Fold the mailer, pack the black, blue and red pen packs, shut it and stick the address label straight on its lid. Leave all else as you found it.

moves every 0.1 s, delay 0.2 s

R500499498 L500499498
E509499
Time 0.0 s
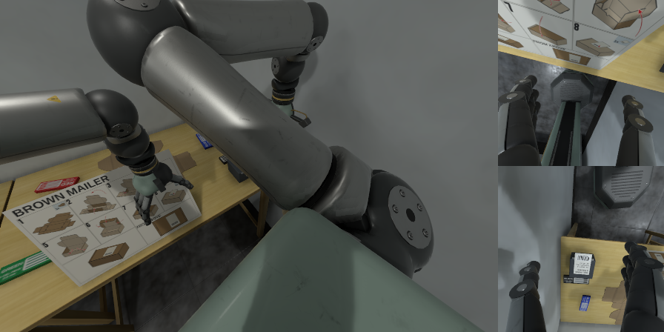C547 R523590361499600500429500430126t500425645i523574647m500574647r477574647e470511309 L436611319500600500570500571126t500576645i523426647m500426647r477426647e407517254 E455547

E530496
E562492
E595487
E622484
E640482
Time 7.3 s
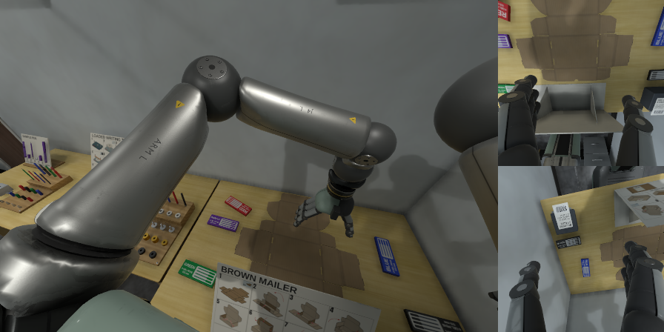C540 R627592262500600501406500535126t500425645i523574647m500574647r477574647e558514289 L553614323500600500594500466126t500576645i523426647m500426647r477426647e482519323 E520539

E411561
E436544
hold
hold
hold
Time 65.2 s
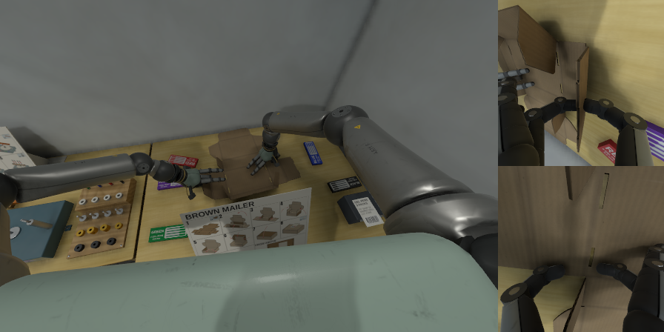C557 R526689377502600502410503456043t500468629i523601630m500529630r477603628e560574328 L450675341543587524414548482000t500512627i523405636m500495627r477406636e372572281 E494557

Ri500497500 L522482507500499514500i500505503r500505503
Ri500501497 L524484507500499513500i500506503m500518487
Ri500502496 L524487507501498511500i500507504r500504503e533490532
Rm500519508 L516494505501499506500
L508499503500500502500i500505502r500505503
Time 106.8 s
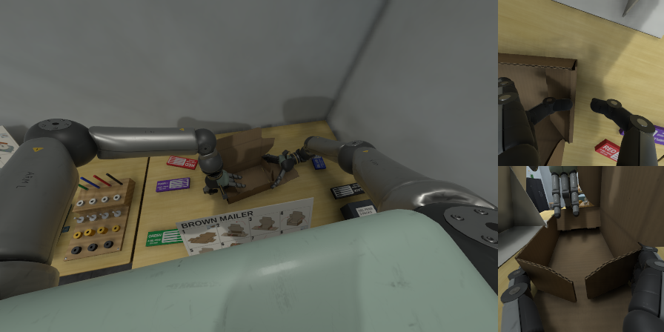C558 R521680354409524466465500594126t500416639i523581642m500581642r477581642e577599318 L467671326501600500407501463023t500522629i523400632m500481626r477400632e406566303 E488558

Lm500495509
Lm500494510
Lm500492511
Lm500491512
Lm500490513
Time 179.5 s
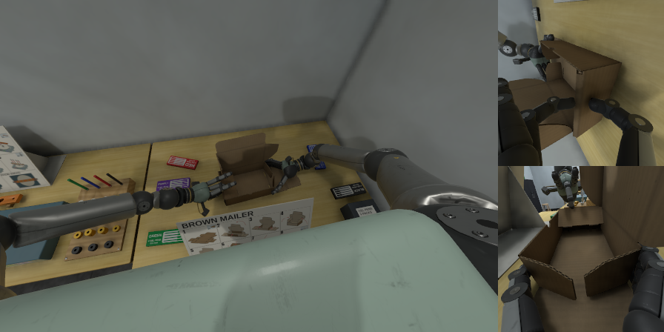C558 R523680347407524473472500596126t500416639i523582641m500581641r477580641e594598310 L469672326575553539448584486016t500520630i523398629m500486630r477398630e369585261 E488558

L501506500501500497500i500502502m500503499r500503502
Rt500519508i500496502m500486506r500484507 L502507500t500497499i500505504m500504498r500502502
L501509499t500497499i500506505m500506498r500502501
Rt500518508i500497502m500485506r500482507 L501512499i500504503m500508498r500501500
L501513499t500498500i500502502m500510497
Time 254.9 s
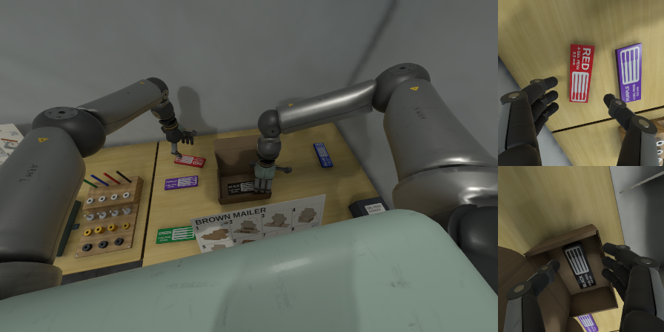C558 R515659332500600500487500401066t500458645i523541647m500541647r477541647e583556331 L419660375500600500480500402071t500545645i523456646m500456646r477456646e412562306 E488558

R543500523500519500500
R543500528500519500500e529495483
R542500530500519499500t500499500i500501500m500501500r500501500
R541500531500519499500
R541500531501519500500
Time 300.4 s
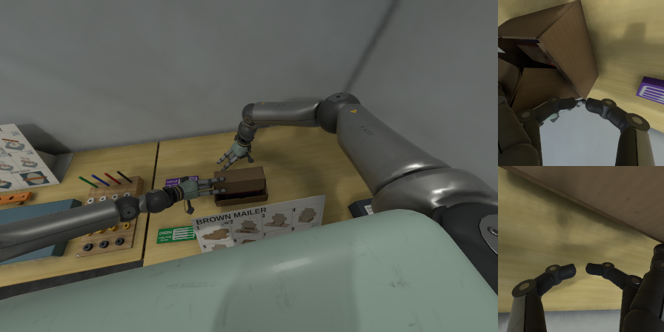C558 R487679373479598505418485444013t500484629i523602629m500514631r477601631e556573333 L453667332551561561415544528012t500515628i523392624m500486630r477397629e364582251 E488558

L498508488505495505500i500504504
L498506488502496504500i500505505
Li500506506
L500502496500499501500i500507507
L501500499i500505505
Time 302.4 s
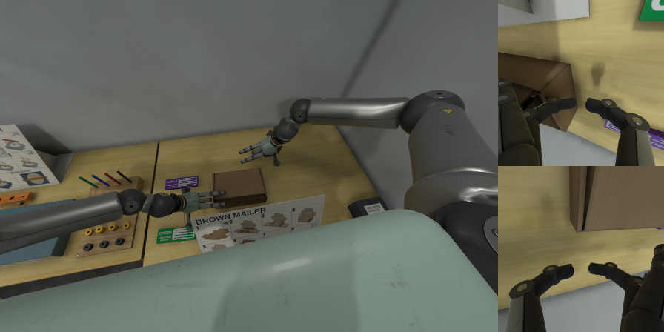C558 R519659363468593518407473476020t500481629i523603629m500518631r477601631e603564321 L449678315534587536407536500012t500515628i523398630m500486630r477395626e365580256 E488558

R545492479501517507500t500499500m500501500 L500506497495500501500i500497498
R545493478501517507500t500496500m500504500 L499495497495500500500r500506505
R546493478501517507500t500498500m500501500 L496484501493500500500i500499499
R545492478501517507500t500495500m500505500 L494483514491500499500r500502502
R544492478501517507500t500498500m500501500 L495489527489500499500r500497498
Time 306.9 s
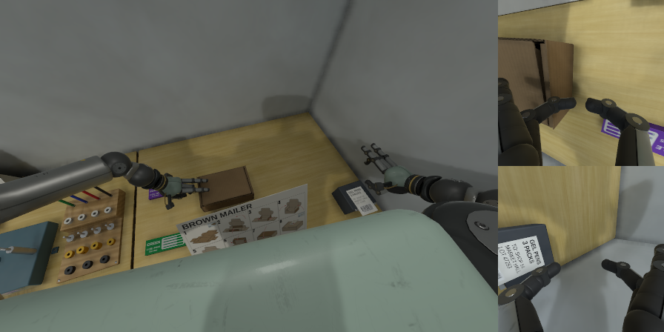C558 R615640330478571567479429568060t500460637i523603629m500538639r477601631e639538226 L431674322536593510410538476012t500515628i523398629m500486630r477399631e365572263 E488558

R481499516500495500500 L484500490500496500500 B497499479
R480499516500495500500 L484500489500496500500 B497499478
R480499517500496500500 L484499488500496500500 B497499477
R480499517500496500500 L483499488500496500500 B498499477
R478499517500495500500 L483500488500495500500e494492485 B498499477
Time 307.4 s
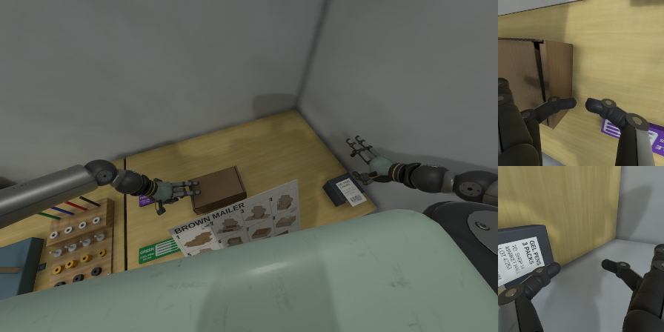C558 R604640340473571565473429565060t500460637i523603629m500538639r477601631e641542237 L422674316535593513413537469012t500515628i523398629m500486630r477399631e360570254 E488558

R477499517501495500500 L483500488500495500500 B497499476
R477499517501495500500 L483499488500495500500 B497499475
R477499516500495500500 L483500485500495500500 B497499475
R476499516500495500500 L483499485501495500500 B497499475
R476499515500496500500 L484499486500495500500 B497499476
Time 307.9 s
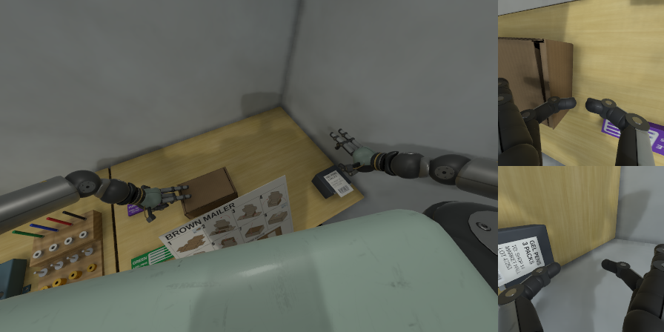C558 R592641350467571563467429562060t500460637i523603629m500538639r477601631e643546249 L413674310534593515416537461012t500515628i523398629m500486630r477399631e357567244 E488558

R475499515500495500500 L484499486500495500500 B497499475
R475499515500495500500 L484500486500496500500 B497499475
R475499514500495500500 L485500485500496500500 B497499475
R475499513500495500500 L485499485500495500500 B498499475
R475499512500495500500 L485500485500495500500 B498499476
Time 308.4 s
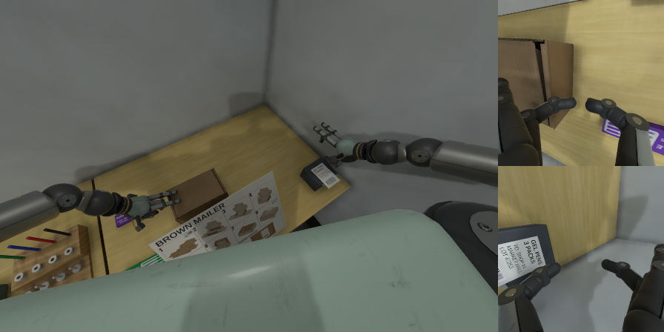C558 R579641359461571559462429560060t500460637i523603629m500538639r477601631e642550262 L404674303532593519420537454012t500515628i523398629m500486630r477399631e355564234 E488558

R475499513501496500500 L486500484500495500500 B497499477
R475499512501496500500 L486500484500495500500 B497499477
R476499510500495500500 L487499484500496500500 B497499477
R475499511500495500500 L487499485500496500500 B497499476
R475499511500496500500 L488499485500496500500 B497499477
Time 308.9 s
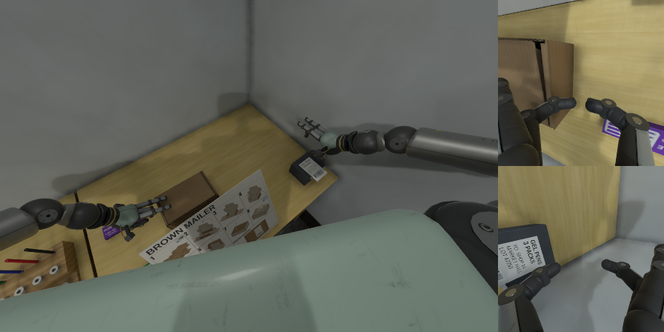C558 R565641367456571556457429556060t500460637i523603629m500538639r477601631e639554275 L396674295530593522424537446012t500515628i523398629m500486630r477399631e354561224 E488558

R477499509500496500500 L489499485500496500500 B498499479
R477499508500496500500 L489500486501495500500 B498499479
R478499507500496500500e490501521 L490500486500496500500 B498499480
R479499507500496500500 L491499485500496500500 B498500480
R480498507501496500500 L491499486500496500500 B498500481
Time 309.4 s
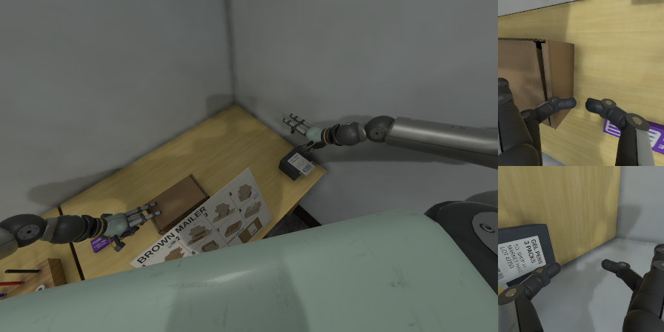C558 R552640373452571552452429552060t500460637i523603629m500538639r477601631e634558287 L389674287529593524429538440012t500515628i523398629m500486630r477399631e354557215 E488558

R480500505500497500500 L491500487500497500500 B498499482
R482499505500497500500 L492500488500497500500 B498499484
R483499505500497500500 L493499488500497500500 B498499484
R483499505500497500500 L494499488500497500500 B498499484
R484499504500497500500 L494499489500497500500 B498499486
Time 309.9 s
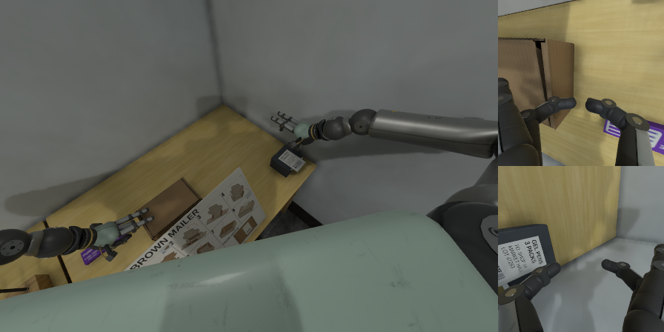C558 R541640377448571548448429548060t500460637i523603629m500538639r477601631e629559296 L384674280527593526433537436012t500515628i523398629m500486630r477399631e355553209 E488558

R486499503500497500500 L495499490500497500500 B498500487
R487499502 L495499490 B499500488
R488499502501498500500 L496500491501498500500 B499500489
R489500502 L496500492500498500500 B499499490
R491500502500498500500 L497499493500498500500 B499499491
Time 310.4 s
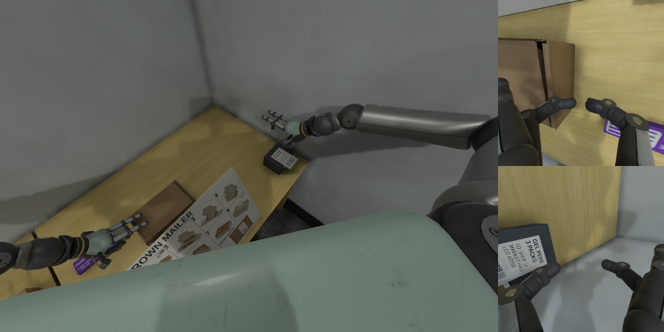C558 R532640380446571545446430546060t500460637i523603629m500538639r477601631e624560303 L381674275526593527436537432012t500515628i523398629m500486630r477399631e356551205 E488558

R493499501 L497499495 B499500493
R494499501500499500500 L498499495500499500500 B499500494
R495499500500499500500 L498499495500499500500 B499500495
R496499500 B500500497
R498499500 L500499498 B500500498
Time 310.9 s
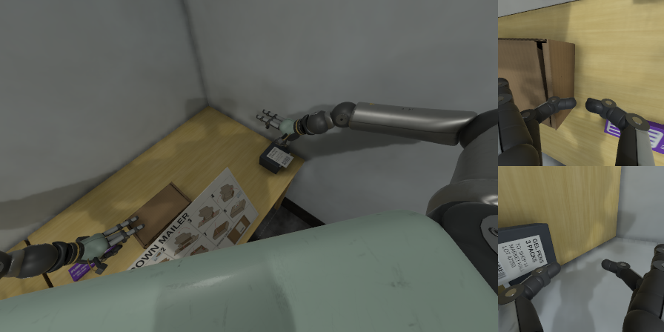C558 R527641381445571544444429544060t500460637i523603629m500538639r477601631e621561306 L379674272525593528439538431012t500515628i523398629m500486630r477399631e356549203 E488558

hold
L500500499
hold
hold
hold
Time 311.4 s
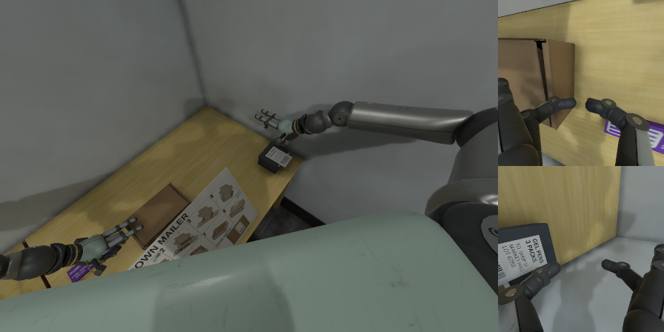C558 R526640381445571543444430544060t500460637i523603629m500538639r477601631e621561307 L379674271525593528439538430012t500515628i523398629m500486630r477399631e357549202 E488558

Rt500497502i500497502m500503502r500499500
Rt500487507i500490508m500512507r500493506
Rt500475509i500480514m500525509r500486510
Rt500473507i500476515m500529506r500480512
Rt500478502i500480511m500518502
Rm500510499r500487505
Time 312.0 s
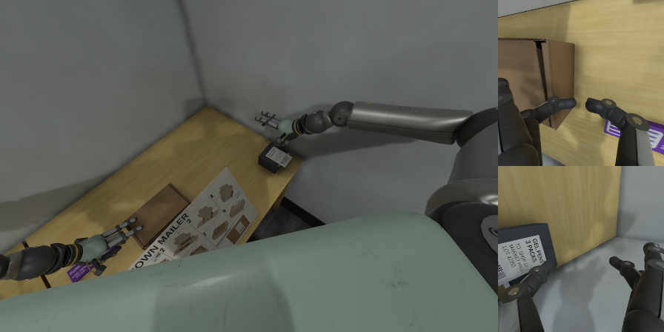C558 R526640381445571544444429544097t500443645i523590639m500558647r477591639e621561307 L379674271525593528439538430012t500515628i523398629m500486630r477399631e357549202 E488558

Rt500493499i500495502m500505499r500493503
Rt500496499
Rt500499499i500499500m500500499r500498500
R504500496m500499500r500499500 L503504497500499500500
R509500493501500501500t500506502i500497501m500497501r500496501 L507511495500497500500
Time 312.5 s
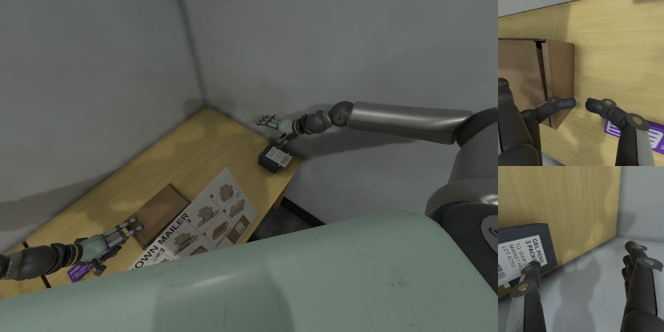C558 R526640381445571544444429544126t500425646i523574647m500574647r477575647e621561307 L379674271525593528439538430012t500515628i523398629m500486630r477399631e357549202 E488558

R513501491501500502500t500501500i500498500m500498500r500498500 L508515496500497500500
R514501490501500502500t500503500i500495500m500495500r500495500 L507514499
R513501490502500502500t500502499 L508509508500498501500
R512501491502499502500t500503499i500496500m500496500r500496500 L513504516500497501500
R512502491501499502500t500503499i500496499m500496499r500496499 L517501522500496500500
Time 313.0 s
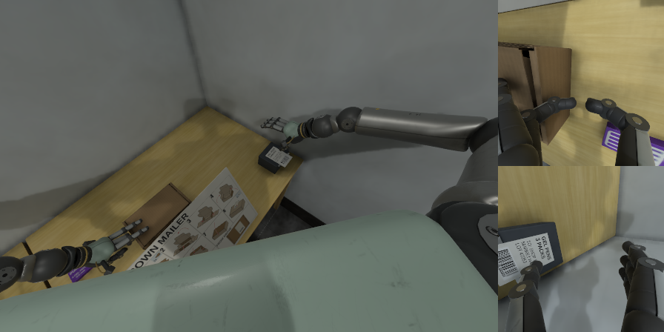C558 R531641378443569545446428543122t500429646i523569647m500569647r477569647e625561302 L381680271524593529442538428012t500515628i523397629m500486630r477398630e356551205 E488558

R512503491501500502500t500503500i500496500m500496500r500496500 L518500524500496500500r500501501
R512503491t500503500i500496500m500496500r500496500 L518500525499496501500m500499501
R512503492501500502500t500504500i500495500m500495500r500495500 L519499525499496501500
R511505492502500502500t500507500 L519499524499496500500r500501500
R511506492t500504500i500496500m500495500r500496500 L518500524499496500500
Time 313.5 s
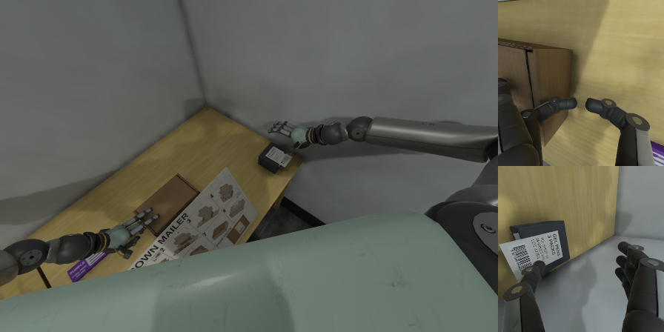C558 R537642373441566546448425541111t500434645i523563647m500563647r477563647e629561295 L390681283522592531447538424010t500515628i523397629m500487630r477397629e355557213 E488558

R511506492501500502500t500505500i500496500m500495500r500495500 L517500524500496501500m500498501r500502501
R511506492501499502500t500507499i500495500m500495500r500495500 L517500524500496501500r500503502
R510507493502499502500t500509499i500495500m500495500r500495500 L518500524499496501500m500497501
R509508493i500495500m500495500r500495500 L518500524499496501500r500503501
R509509493501500502500t500507500i500495500m500495500r500495500 L517500523499496500500r500497496
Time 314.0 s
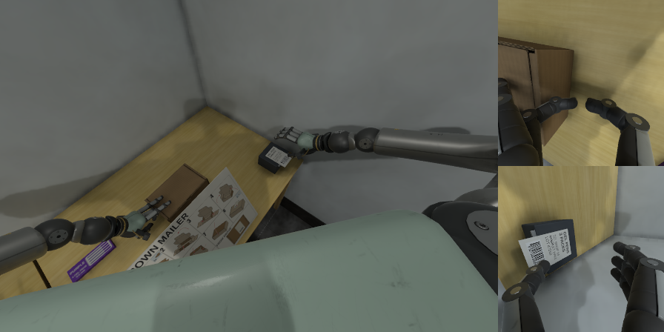C558 R542646370439563547450423539097t500441645i523557647m500556647r477556647e632561290 L398681294520592533452539421010t500515629i523397629m500488630r477399631e354563222 E488558

R509509493501500502500t500501500i500495500m500495500r500495500 L517501524498496500500m500496502r500497495
R509509493501500502500t500503500i500495500m500495500r500495500 L516501524498496501500r500496495e504510529
R508509493t500502500i500495500m500495500r500495500 L517500523499496501500r500497495e506509530
R508510493502500501500t500505500i500495500m500495500r500495500 L517500523499496500500m500496501r500502499
R509510494502500502500t500503500i500495500m500495500r500495500 L517500524499496500500r500501499
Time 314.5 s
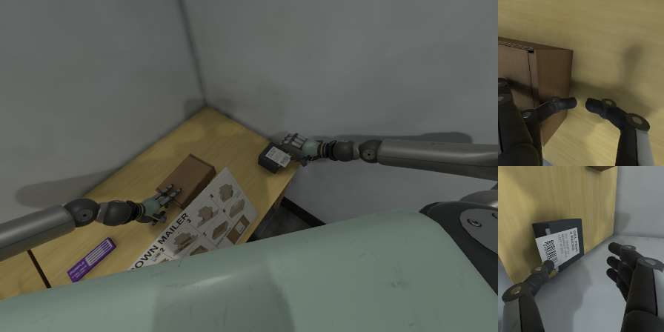C558 R547651366436560548452420537082t500448645i523549647m500548647r477548647e634562287 L408681308517592534459538417011t500515629i523397629m500486631r477398630e356569235 E488558

R509511493501500502500t500506500i500495500m500495500r500495500 L517500524500497501500r500500498
R508511493501500502500t500508500i500495500m500495500r500495500 L517500524499497501500r500499497
R508511494502500502500t500510500i500495500m500495500r500495500 L517500523499496500500r500498496
R507510493t500508500i500495500m500495500r500495500 L517500523499496500500r500497495
R508510493501500501500t500504500i500495500m500495500r500495500 L517500523499496501500r500496494
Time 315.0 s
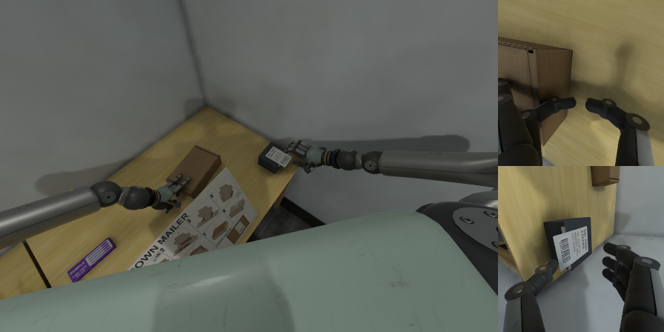C558 R552657362434557550455418534067t500456645i523542647m500541647r477541647e634563285 L417681321515592535464538415012t500515629i523397629m500486631r477399630e360574248 E488558

R508511493501500502500t500505500i500495500m500495500r500495500 L516500523499496501500m500498500r500495493
R507511494501500502500t500505500i500495500m500495500r500495500 L511500516r500495492
R508511493501500502500t500505500i500495500m500495500r500495500 L505499507500499500500m500499500r500492490
R505506495t500502500i500499500m500499500r500499500 Lr500498498
R502502496501500500500t500508498i500496499m500496499r500496499 Lr500501501
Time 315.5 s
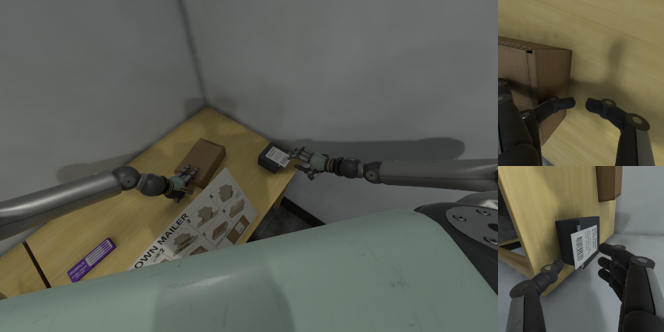C558 R556663359433554550457416533054t500463645i523535647m500534647r477535647e634566284 L424681332512593536469538413013t500515628i523397629m500484631r477396628e366579260 E488558

Rt500502500i500498500m500498500r500498500 Lm500501500r500503503
R499499499t500505500i500497500m500497500r500497500 Lr500500499
Rt500499500i500499500m500501500r500500501 Lr500501501
Rt500499500m500501500 Lm500501500r500499499
Rm500501500
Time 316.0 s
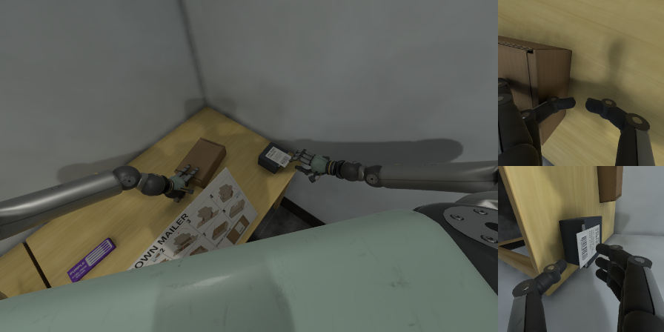C558 R557665358432553551458415532043t500469645i523531646m500530646r477530646e634567284 L424681332512593536470538413013t500516628i523397629m500485631r477398630e366579260 E488558

L499501498
Lr500501501
Lr500499499
L499500499r500501500
hold
R499500500t500502500i500498500m500498500r500497499 L499498498r500499499
R497503501t500501500i500499500m500499500r500498499 L497491495r500502501e497493500
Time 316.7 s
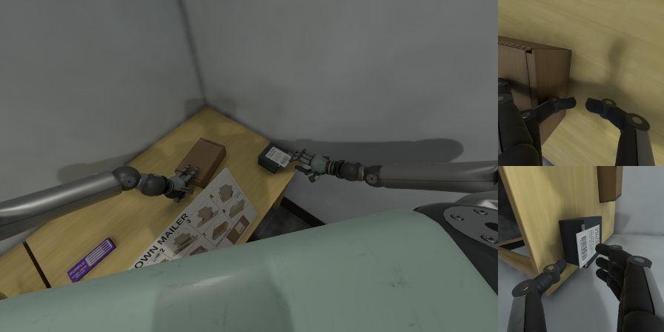C558 R557665358432553551458415532045t500468645i523530646m500531646r477531647e634567284 L424681332512593536470538413012t500516629i523397629m500486631r477398629e366579260 E488558

R494506502t500500501i500500501m500500501 L495483494t500501500m500499500
R494507502t500503500i500497500m500497500r500497500e494505510 L493474496501501499500r500496496
R494506502t500505500i500495500m500495500r500496500 L491470500503502498500t500503500m500498500
R493505503i500495500m500495500r500496500 L491473509506504497500t500503500m500497500
R493505502t500505500i500495500m500495500r500496500 L492478516508506496500m500498500r500496496
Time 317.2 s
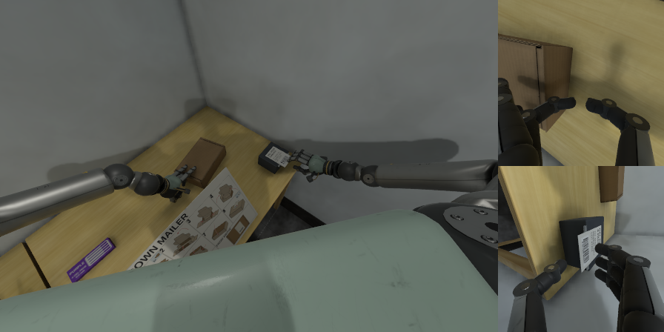C558 R555667359432553551458415532043t500469645i523530647m500530647r477529646e632568286 L422674330513592536469538413013t500516629i523397629m500485631r477403634e363574257 E488558

R493503504t500505500i500495500m500495500r500496500 L493480519509507496500t500504500m500496500r500496496
R492502505t500505500i500495500m500495500r500496500 L493481519509507496500t500502500m500498500
R491501505t500505500i500495500m500495500r500496500 L493481519509506496500t500505501m500496500r500496496
R493500504t500505500i500495500m500495500r500496500 L493481519509506496500t500502501m500499500
R496499502t500505500i500495500m500495500r500496500 L493481519509506496500t500504500m500496500
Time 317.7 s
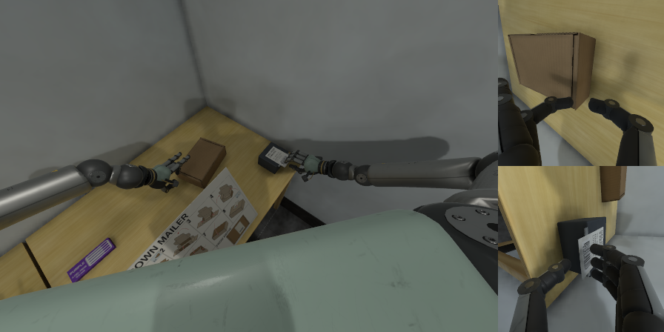C558 R551670362432553551458415532029t500476645i523522647m500522647r477523646e630571290 L418662338523585547463552423021t500520628i523397629m500481631r477401632e359570250 E488558

Rt500505500i500496500m500496500r500496500 L494484516507505496500t500506500m500494500
Rm500497500r500496500 L496491509504503497500
Rr500499500 L499496502
Rt500500501
Rt500503500i500497500m500497500r500498500
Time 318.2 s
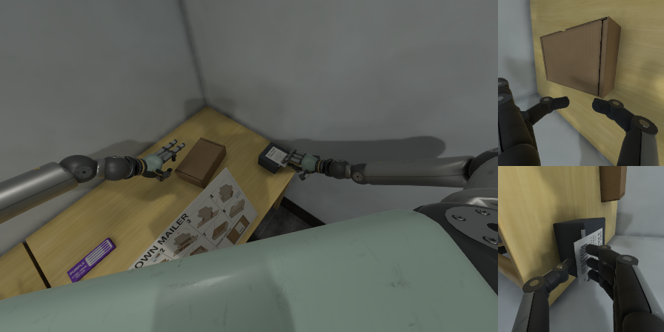C558 R550670363432553551458415532016t500482645i523515647m500516647r477517646e629572291 L415653348533577555460564434033t500526629i523397629m500475631r477401632e358568247 E488558

Rt500502500i500499500m500499500r500499500
Rt500505498i500497499m500497499r500497500
Rt500502500i500499500m500499500r500499500
Rt500503500i500497500m500497500r500496500
Rt500499500i500501500m500501500r500501500
Rt500503499i500498500m500498500r500498500
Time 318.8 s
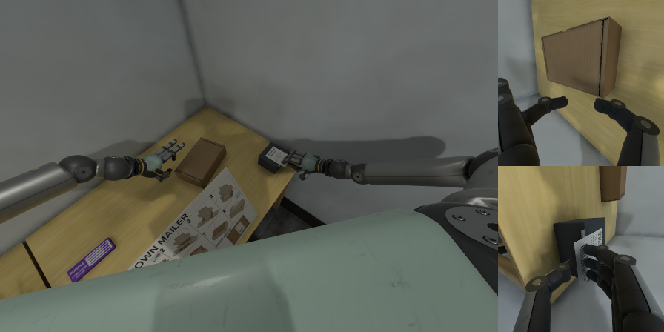C558 R550670363432553551458415532009t500486644i523513646m500513646r477514646e629572291 L415653348533577555461564434036t500528629i523397629m500474631r477401632e358568247 E488558

Rt500501500
Ri500499500m500499500r500500501
Rt500504499i500498499m500498499r500498499
Rt500501500i500498500m500498500r500498500
Rt500504500i500496500m500496500r500495500
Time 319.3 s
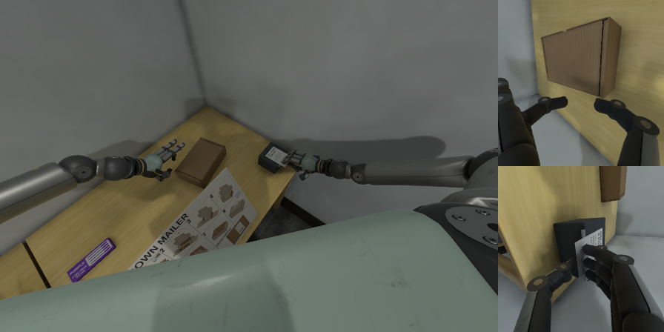C558 R550670363432553551458415532005t500488644i523511646m500511646r477513647e629572291 L415653348533577555461564434036t500528629i523397629m500474631r477401632e358568247 E488558

Rt500503501
Rt500499501i500496500m500501500r500495500
Rt500501500i500499500m500499500r500499500
Rt500505498i500499499m500497499r500498499
Rt500509495i500497498m500495498r500497498
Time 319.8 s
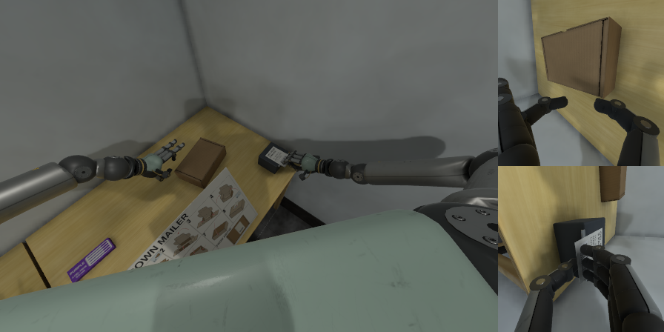C558 R550670363432553551458415532003t500489645i523508647m500509647r477509647e629572291 L415653348533577555461564434036t500528629i523397629m500474631r477401632e358568247 E488558

Rt500511495i500495498m500494498r500495498
Rr500495498
hold
R500498499i500495498
R499490500
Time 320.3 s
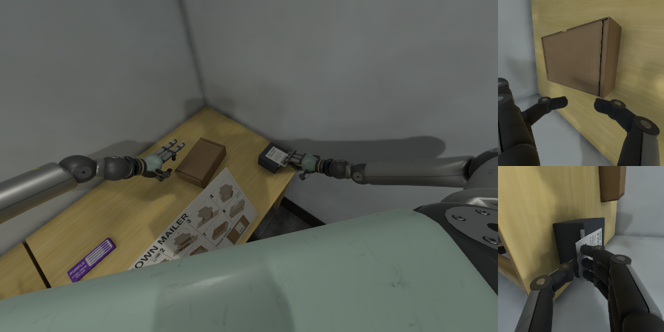C558 R549670363432553551458415532000t500491644i523508646m500508646r477509646e629572291 L415653348533577555461564434036t500528629i523397629m500474631r477401632e358568247 E488558

R498481501t500508496r500495498
R497476502i500494498m500494498r500495498
R496473503t500506497i500497499m500493497
R494471504500499500500t500505498
R493470505
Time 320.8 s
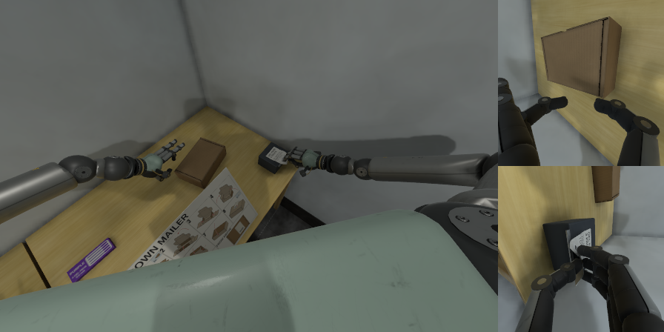C558 R548662364432553551458415532000t500495643i523503645m500508647r477504645e631569289 L415653348533577555461564434036t500528629i523397629m500474631r477401632e358568247 E488558

R493467505
R493464504i500499500m500492497r500499500
R494462504
R495467503
R497481501
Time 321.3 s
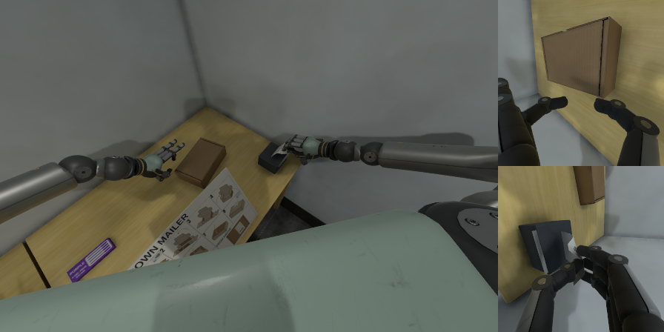C558 R545644367432553551458415532000t500495643i523502645m500508647r477503645e634562285 L415653348533577555461564434036t500528629i523397629m500474631r477401632e358568247 E488558

hold
Rm500491496
hold
hold
hold
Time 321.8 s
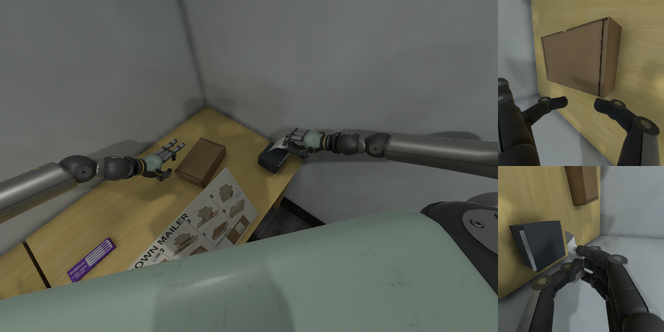C558 R544637368432553551458415532000t500494643i523502644m500508647r477503645e636559283 L415653348533577555461564434036t500528629i523397629m500474631r477401632e358568247 E488558

hold
L501499499
hold
hold
R477500499500499500500
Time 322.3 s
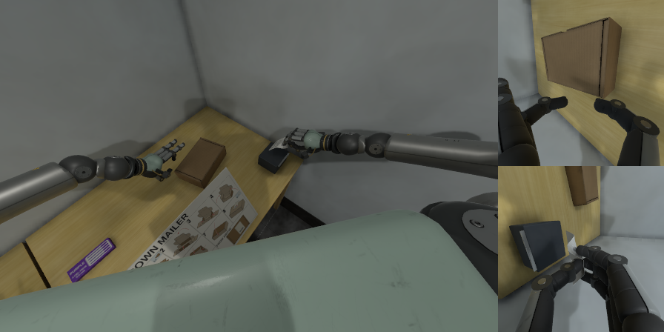C558 R544638368432553551458415532000t500494643i523502644m500508647r477503645e636559283 L416653348533577555461564434036t500528629i523397629m500474631r477401632e358568247 E488558

R455500499500497500500e485509529
R446500499500497500500
R446500499500497500500
R446501498500496500500
R448501498500497500500
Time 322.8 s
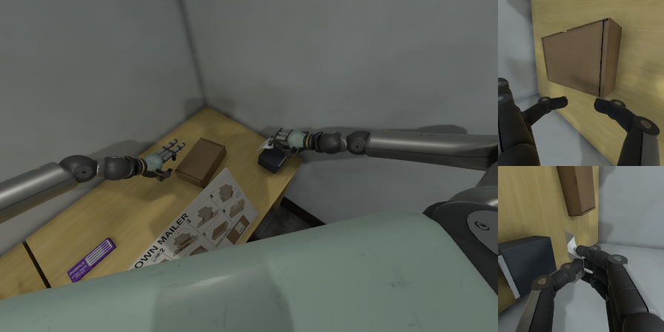C558 R525638368430553548457415530000t500494643i523502644m500508647r477503645e630562293 L416653348533577555461564434036t500528629i523397629m500474631r477401632e358568247 E488558

R447500498500497500500e469512534
R448500498501497500500e467509533
R448500499501497500500
R447501498500496500500
R447501498500496500500t500504499m500490496
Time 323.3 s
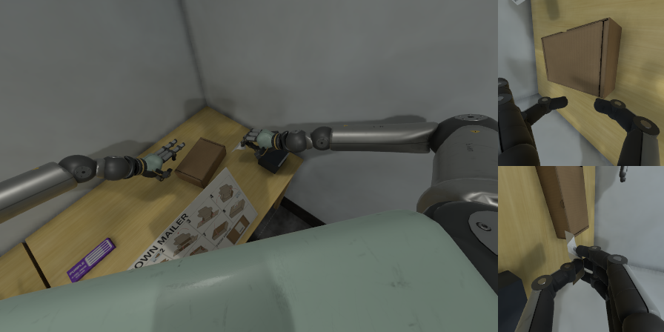C558 R496639368427553544455415527000t500494643i523502644m500508647r477503645e615569310 L416653348533577555461564434036t500528629i523397629m500474631r477401632e358568247 E488558

R449500499500497500500e458509524
R449500498500497500500e455507523
R448500498500497500500
R448501498500497500500
R450501499500497500500
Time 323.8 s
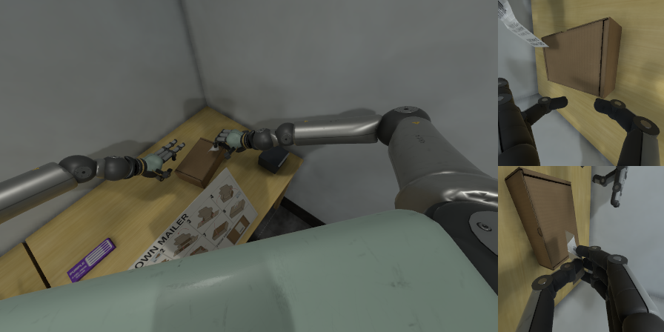C558 R470640368425553539453415524000t500494644i523502644m500508647r477503645e593575324 L416653348533577555461564434036t500528629i523397629m500474631r477401632e358568247 E488558

R455504499500497500500e456506510
R463509498500497500500t500505498i500499500m500489495r500499500e461507506
R479514499e474510501 L501499499
R495519498e488510498
R506518497499500497500
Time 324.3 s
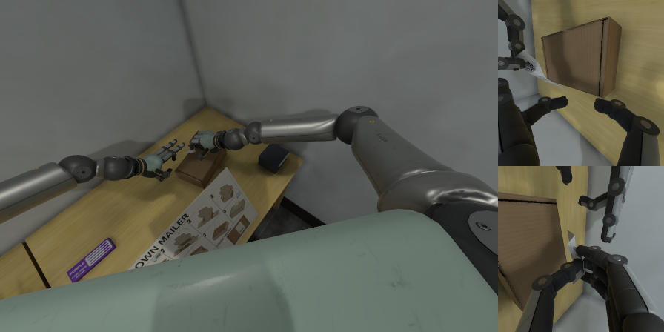C558 R442643368422553534451415522000t500494644i523502645m500508647r477503645e570580330 L416653348534577555461564434036t500528629i523397629m500474631r477401632e359568247 E488558

R510515496498500494500
R511514496497500493500
R510516495497500492500
R508516495497500492500
R508516496497500493500
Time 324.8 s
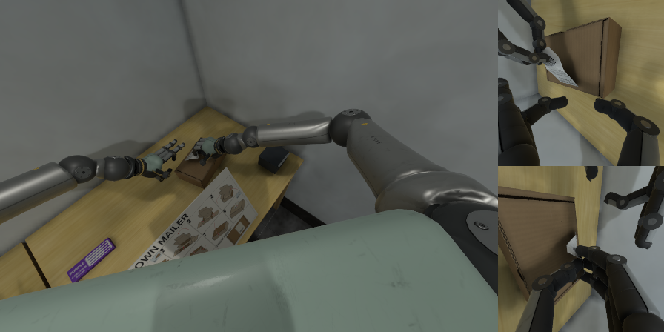C558 R445653367427561532444421525000t500494644i523501645m500508647r477502645e567582330 L416653348534577555461564434036t500528629i523397629m500474631r477401632e358568247 E488558

R508516497497500493500
R508515496497500493500
R504508497498500496500
hold
Rm500488495r500499500
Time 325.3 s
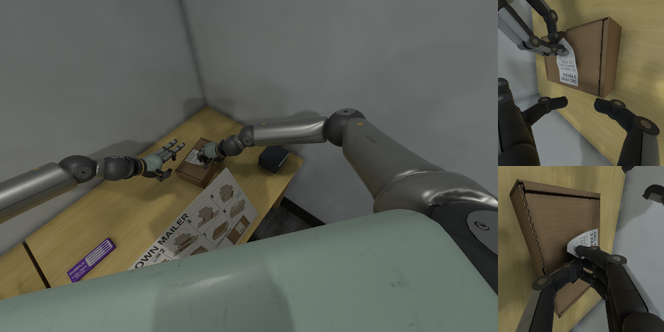C558 R449662365436571528435430529000t500494644i523501645m500508647r477502645e564582330 L416653347534577555461564434036t500528629i523397629m500474631r477401632e359568247 E488558

hold
L502499502
L508502517501500500500
L515504532e513508534
L520505539501501499500e517509539
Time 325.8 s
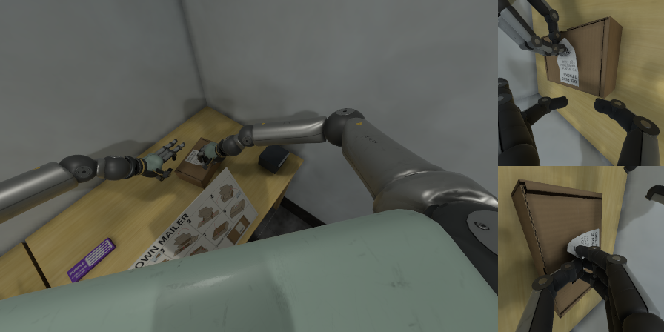C558 R449662365436572528434430529000t500494644i523501645m500508647r477502645e563582330 L416653349533576555461564434036t500528629i523397629m500474631r477401632e359568247 E488558

L519504540502501499500e519510537
Rm500487494r500499499 L518507534
L517509528501500500500
L514511520501500500500
L511513513
